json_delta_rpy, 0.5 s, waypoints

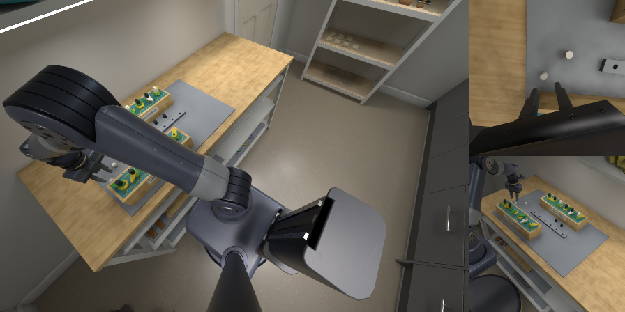R 534 211 83, -1 -1 -100, 38 -93 0, 33. Base. Camera -21 102 674, 27 -39 -88, -82 -57 0

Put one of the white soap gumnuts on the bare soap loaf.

{"arm": {"position": {"x": 10.2, "y": 8.0, "z": -29.3}, "rotation": {"roll": 0.2, "pitch": -0.4, "yaw": 0.0}}, "base": {"forward": -0.1, "left": 0.0, "turn_left": 0.0}}
